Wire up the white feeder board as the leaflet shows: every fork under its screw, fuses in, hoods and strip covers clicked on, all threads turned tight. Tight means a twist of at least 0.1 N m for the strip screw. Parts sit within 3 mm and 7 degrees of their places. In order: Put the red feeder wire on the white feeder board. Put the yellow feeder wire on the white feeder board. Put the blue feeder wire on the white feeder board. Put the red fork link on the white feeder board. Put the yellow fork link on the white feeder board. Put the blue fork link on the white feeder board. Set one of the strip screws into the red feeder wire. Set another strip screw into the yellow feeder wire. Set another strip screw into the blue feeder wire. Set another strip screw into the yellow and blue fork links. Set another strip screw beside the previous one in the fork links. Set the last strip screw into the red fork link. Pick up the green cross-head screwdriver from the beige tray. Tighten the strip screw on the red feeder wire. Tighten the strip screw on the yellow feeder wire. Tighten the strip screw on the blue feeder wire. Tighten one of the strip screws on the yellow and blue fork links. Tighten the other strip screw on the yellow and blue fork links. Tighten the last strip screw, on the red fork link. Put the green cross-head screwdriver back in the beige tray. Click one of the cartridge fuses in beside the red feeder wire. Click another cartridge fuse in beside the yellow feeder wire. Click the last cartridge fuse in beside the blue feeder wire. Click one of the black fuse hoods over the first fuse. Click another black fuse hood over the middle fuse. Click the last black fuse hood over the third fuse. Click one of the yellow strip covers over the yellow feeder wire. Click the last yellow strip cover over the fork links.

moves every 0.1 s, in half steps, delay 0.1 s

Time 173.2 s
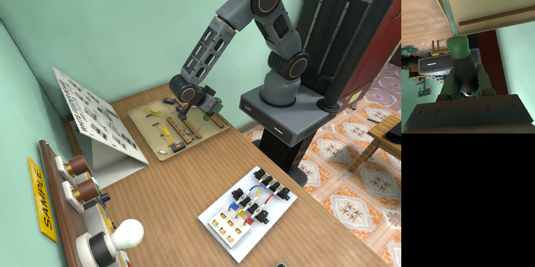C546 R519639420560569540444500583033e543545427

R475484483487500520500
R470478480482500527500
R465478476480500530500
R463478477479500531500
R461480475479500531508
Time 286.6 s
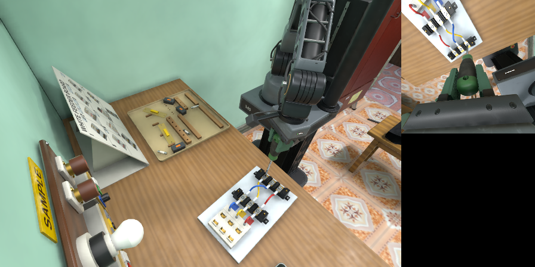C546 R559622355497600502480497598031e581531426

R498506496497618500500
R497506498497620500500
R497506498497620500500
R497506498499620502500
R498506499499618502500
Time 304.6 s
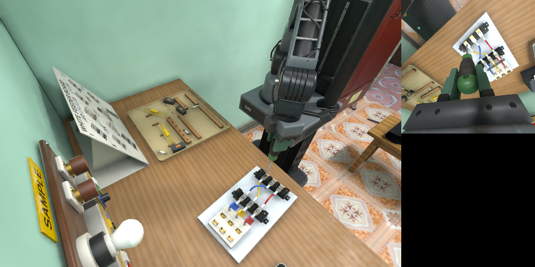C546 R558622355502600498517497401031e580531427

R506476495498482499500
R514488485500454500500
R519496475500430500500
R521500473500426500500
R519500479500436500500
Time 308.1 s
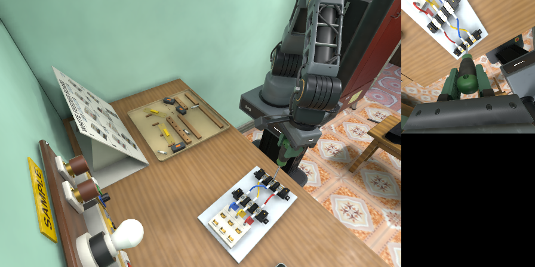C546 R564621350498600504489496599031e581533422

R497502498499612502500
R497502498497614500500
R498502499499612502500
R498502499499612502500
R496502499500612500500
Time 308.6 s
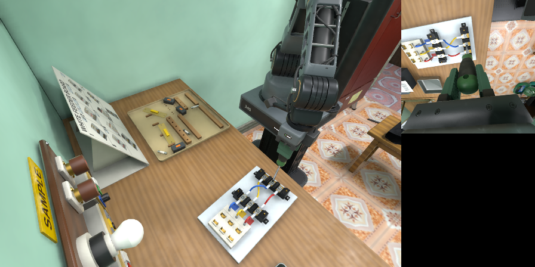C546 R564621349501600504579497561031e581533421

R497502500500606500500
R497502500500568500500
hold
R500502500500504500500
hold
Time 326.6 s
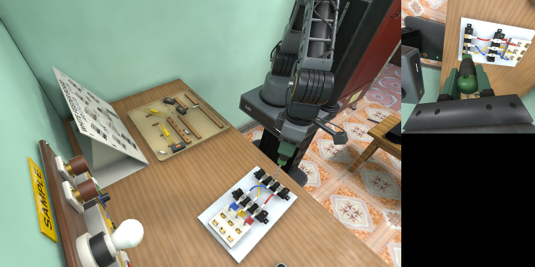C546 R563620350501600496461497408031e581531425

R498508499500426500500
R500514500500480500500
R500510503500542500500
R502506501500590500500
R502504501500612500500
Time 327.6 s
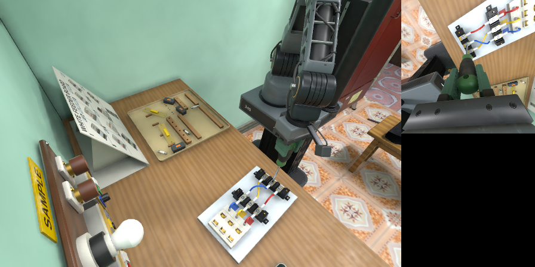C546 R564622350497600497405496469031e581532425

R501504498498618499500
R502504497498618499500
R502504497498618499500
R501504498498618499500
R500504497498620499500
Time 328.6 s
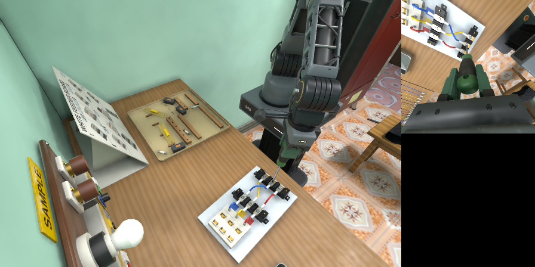C546 R564622350499600504525496597031e581533421

R497504498497620500500
R497504498497618500500
R498504499497618500500
R498502499499610502500
R498502499499570502500
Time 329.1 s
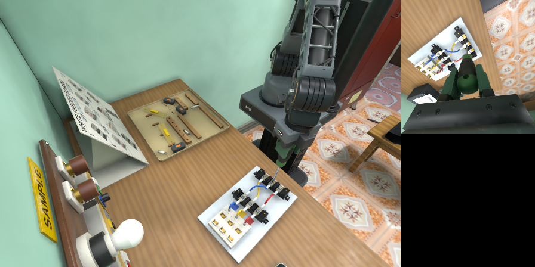C546 R564622349503600503597497525031e580533421

R498502499500528500500
hold
hold
R500496500499476502500
R500488500499446502500
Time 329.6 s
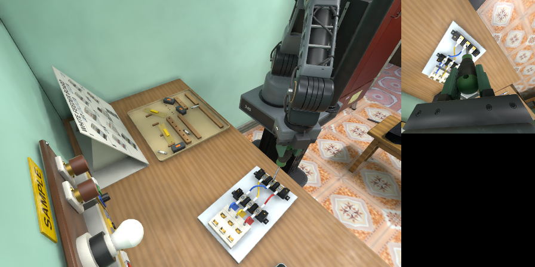C546 R564622349503600503600497506031e580533421

R500488500500414500500
R500494500500392500500
R502500501500380500500
R503500502500378500500
R502500501500378500500
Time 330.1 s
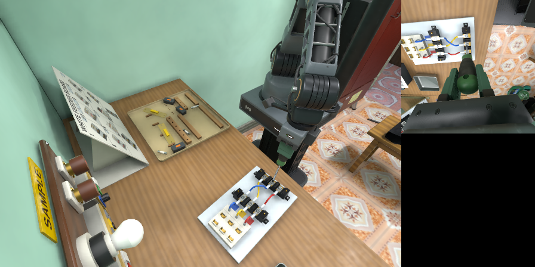C546 R564621349500600504558497581031e581533422

R502500501500376500500
R500498503500376500500
R500498503502378501500
R499500502502378501500
R499500502500378500500
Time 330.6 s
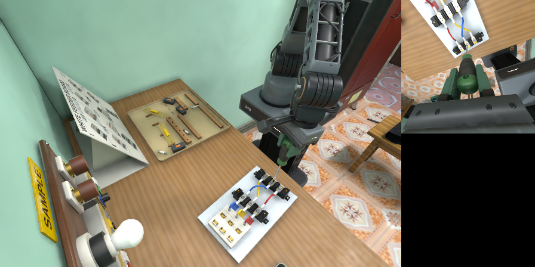C546 R564621350496600502452497588031e582532423

R498498503500378500500
R498498503502378501500
R499500502502378501500
R497500500500376500500
R497500500500376500500
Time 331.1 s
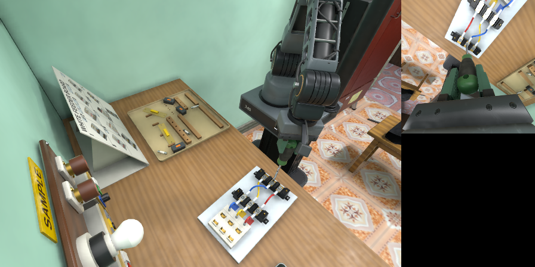C546 R564621350497600498400497495031e582531425

R498500499500378500500
R498500499502376501500
R498498499500378500500
R498498499500378500500
R498500499500386500500
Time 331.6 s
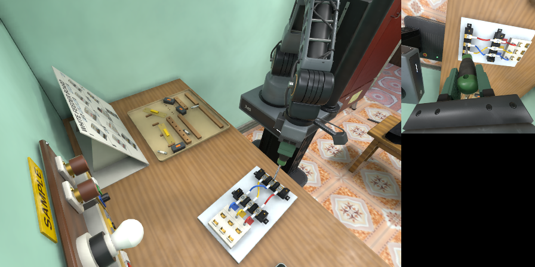C546 R563621350501600496461497408031e581531425

R498508499500426500500
R500514500500478500500
R500512503500534500500
R500504503500572500500
R502504501500590500500
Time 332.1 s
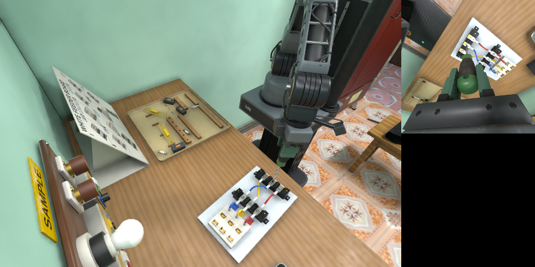C546 R563622350502600496486496401031e581532424

R502504501500594500500
R502504501500594500500
R502504501498594499500
R502504501500594497500
R503504500500590497500
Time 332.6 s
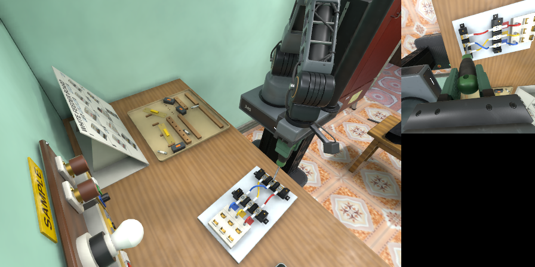C546 R564622350498600496417496444031e581532425

R501504498500560500500
hold
hold
R500504500498504499500
hold
R500502500
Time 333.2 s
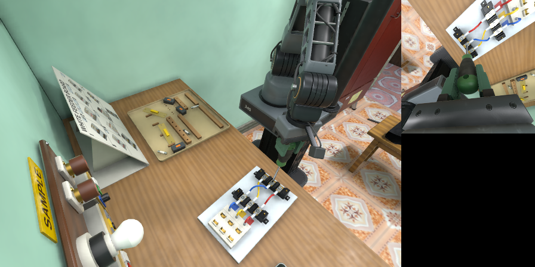C546 R564622350497600497404496474031e582532424

R500492500498500499500
R501482498498496499500
R502476497500478500500
R505480496500456500500
R504492491500426500500
R506498489500404500500
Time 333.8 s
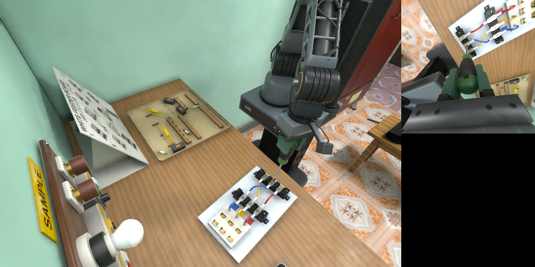C546 R564619350498600496409497458031e582531426

R508500489502394501500
R508498489502392501500
R508498489500392500500
R507500488500392500500
R507500488500390500500
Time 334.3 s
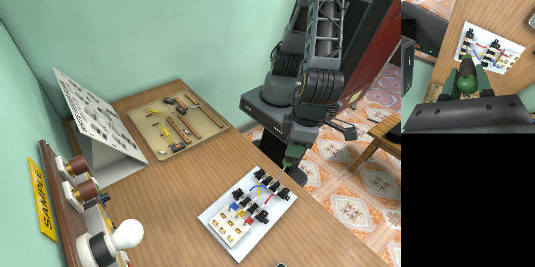C546 R566618347501600497480497402031e582532424

R508500489500394500500
R506500492500404500500
R506500492500418500500
R504500495500452500500
R501500498500482500500
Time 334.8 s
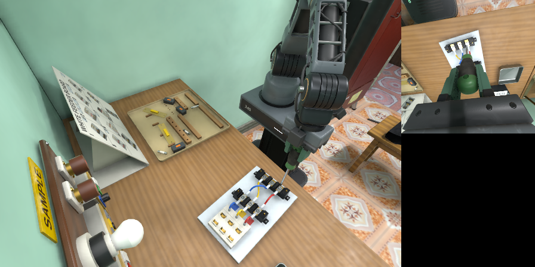C546 R568619344504600499564497424031e581533420

hold
hold
R499510502
R500520503500508500500
R500518503501546498500
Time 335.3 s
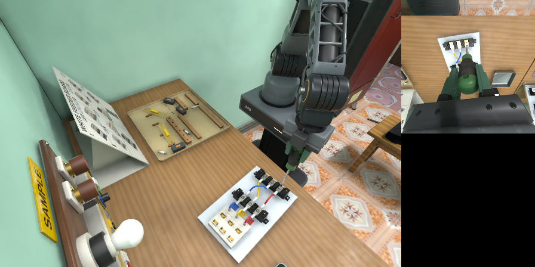C546 R568619344504600499570497429031e581533420

R500506503500586500500
R500502503500608500500
R500502503500612500500
R500502500501614498500
R502502501501614498500
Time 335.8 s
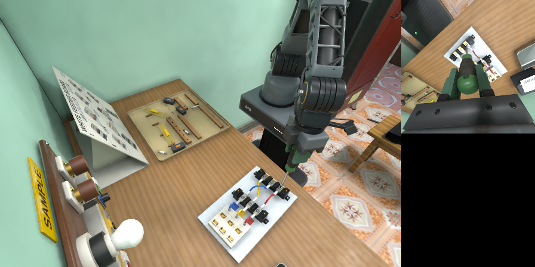C546 R568621344502600497505497400031e582533421

R502502501500614500500
R502502501498614499500
R500502500498614499500
R500502500498614499500
R501502498498614499500
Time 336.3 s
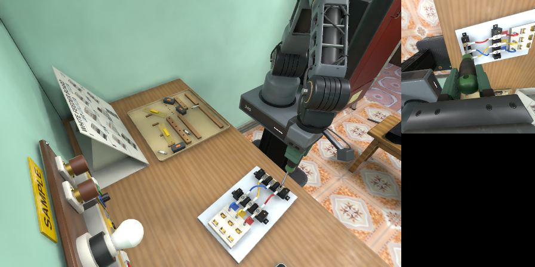C546 R568621345498600496416497445031e582533421

R501502498498614499500
R501502498500612500500
R501502498500614500500
R501502498498614499500
R501502498498612499500
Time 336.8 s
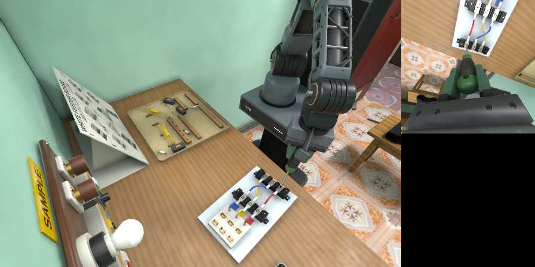C546 R569621345496600500410496544031e582533420

R501502498500614500500
R500502497500614500500
R500502497500614500500
R498502499499614502500
R498502499499614502500
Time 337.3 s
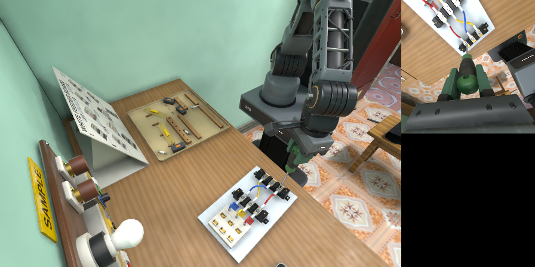C546 R569621344498600504492496600031e582534418

R498502499500614500500
R497502498500612500500
R498502499500614500500
R497502500499614502500
R497502500500606500500
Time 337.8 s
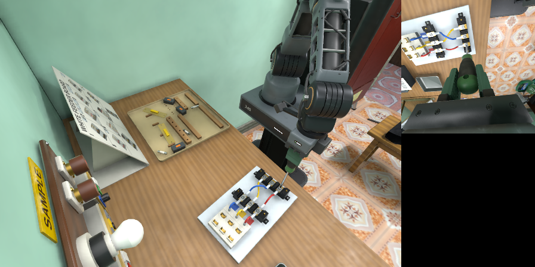C546 R569621344502600504582496557031e581534417

R497502500500568500500
hold
hold
hold
R500494500500474500500
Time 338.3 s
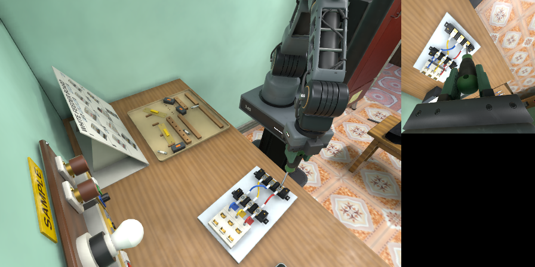C546 R569622344504600503599496510031e581534418

R500488500500444500500
R502488501502414501500
R502494501500392500500
R502498501500380500500
R502498501500378500500
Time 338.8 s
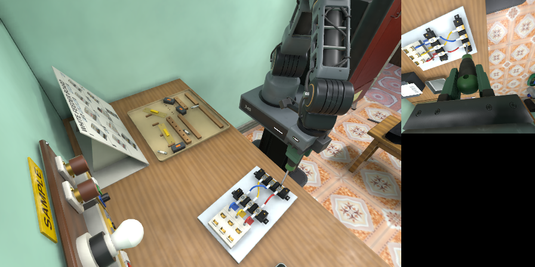C546 R569620344501600504578496562031e581534418

R502500501500378500500
R502500501500378500500
R500500503500378500500
R499498502500376500500
R499498502500376500500
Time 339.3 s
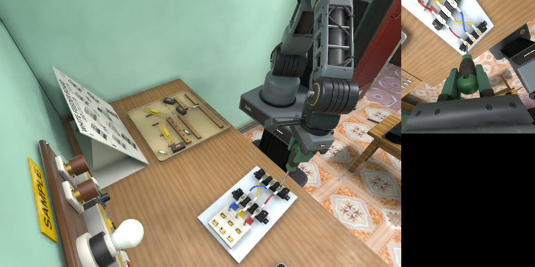C546 R569620344497600503478497598031e582534419

R499500502500378500500
R499500502500378500500
R497498500500378500500
R497498500502376501500
R499500502502378501500
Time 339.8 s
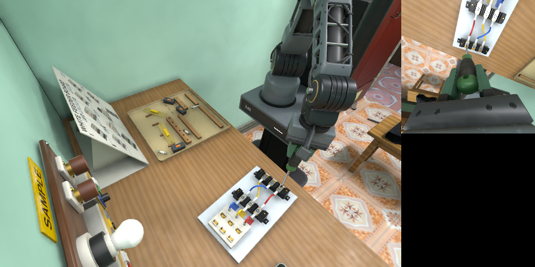C546 R569620345497600498403497522031e583533421

R499500502500378500500
R497500500500378500500
R498500499500378500500
R498500499500376500500
R498500499500378500500
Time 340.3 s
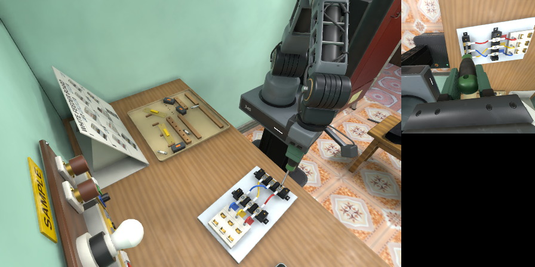C546 R568620345500600496437497422031e582533422

R498500499500384500500
R500506500500426500500
R500512500500480500500
R500510500500542500500
R502504501500590500500
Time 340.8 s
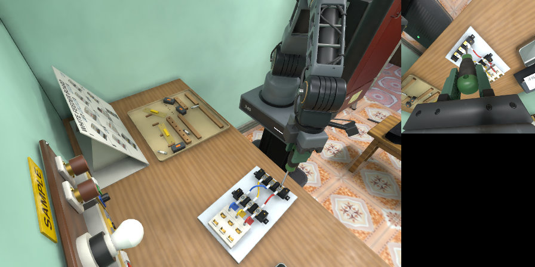C546 R568621344503600497508497400031e581533420

R502502501500612500500
R502502501500616500500
R502502501498618499500
R502502501498618499500
R500502500498616499500
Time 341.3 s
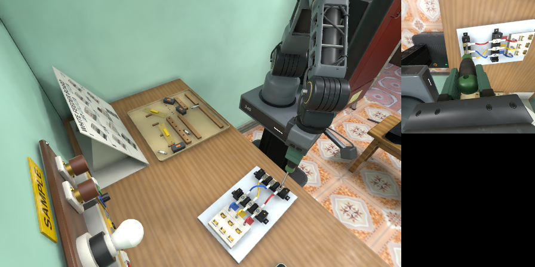C546 R568622345498600496423496436031e582533421

R501502498498616499500
R501502498500618500500
R501502498500618500500
R501502498498616499500
R501502498498618499500
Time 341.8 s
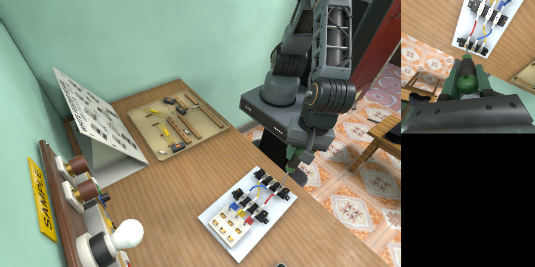C546 R569622345496600500407496536031e582533420

R500502497500618500500
R500502497500618500500
R498502499497618500500
R498502499497618500500
R498502499499618502500
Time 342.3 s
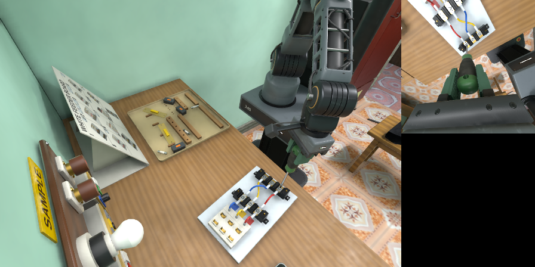C546 R569622344498600504487496599031e582534418

R500502497500618500500
R498502499500616500500
R498502499500618500500
R498502499500618500500
R497502500500610500500
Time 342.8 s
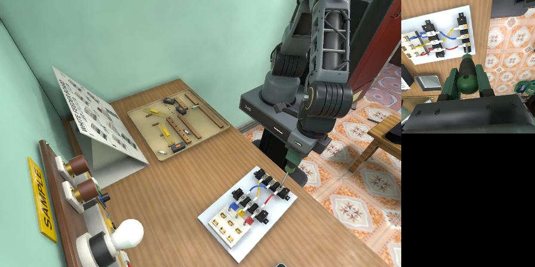C546 R569622344502600504581496559031e581534417

R497502500500570500500
hold
hold
hold
R500494500500474500500
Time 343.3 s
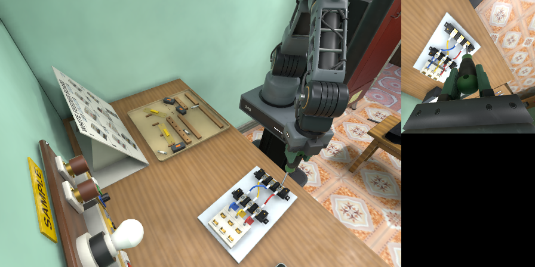C546 R569622344504600503599496510031e581534417

R500488500500446500500
R502488501500414500500
R502494501500390500500
R502498501500378500500
R502500501500378500500
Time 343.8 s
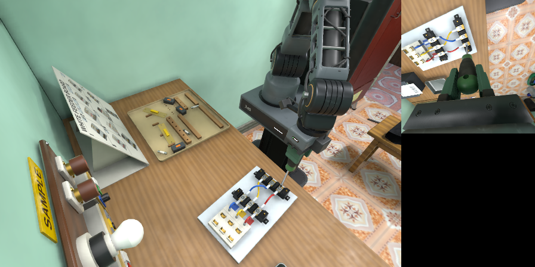C546 R569620344502600504578496562031e581534418

R502500501500378500500
R500498503500378500500
R500498503500376500500
R500498503500378500500
R499500502500378500500
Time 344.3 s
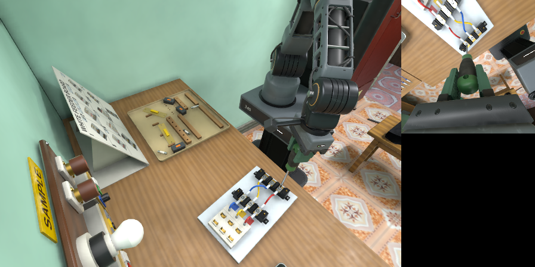C546 R569620344497600503477496597031e582534419

R499500502500378500500
R497500500500378500500
R497498500500378500500
R499498502500378500500
R499500502500378500500
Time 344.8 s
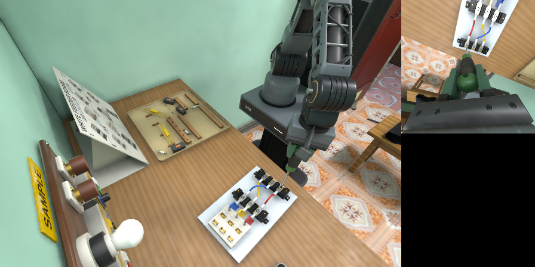C546 R569620345497600499403497523031e582533421

R497500500500376500500
R498500499500376500500
R498500499500378500500
R498500499500378500500
R498500499500378500500
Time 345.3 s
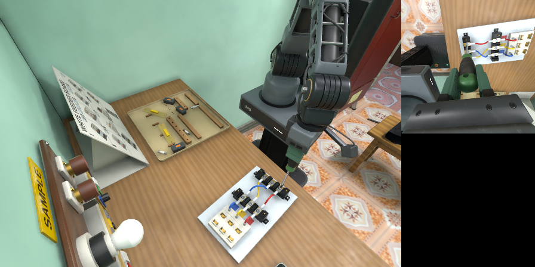C546 R568620345500600496438497422031e582533422

R498500499499386502500
R500506500499426502500
R500512500500480500500
R502510501500542500500
R500508503500590500500
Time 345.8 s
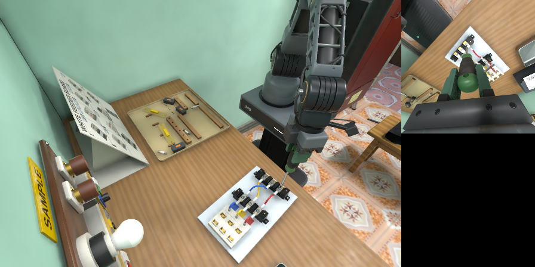C546 R568621344503600497508496400031e581533421

R502508501500614500500
R502508501501620498500
R502508501501620498500
R502508501498618499500
R502508501498620499500
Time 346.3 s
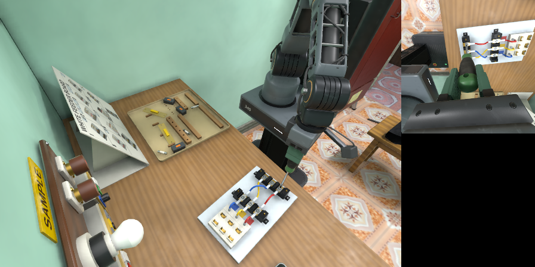C546 R568621345498600496424496435031e582533421

R501508498500618497500
R501508498500618497500
R503508500498620499500
R503508500498620499500
R502508497498620499500
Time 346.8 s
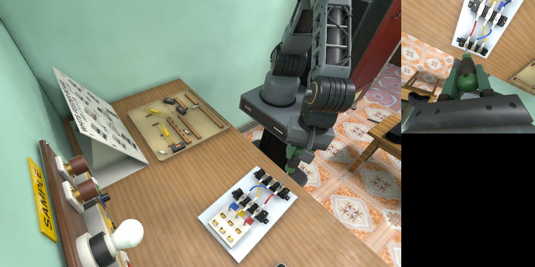C546 R569621345496600499407496535031e582533420

R501508496500620500500
R501508496498620499500
R500508497497620500500
R498508499497620500500
R498508499497620500500
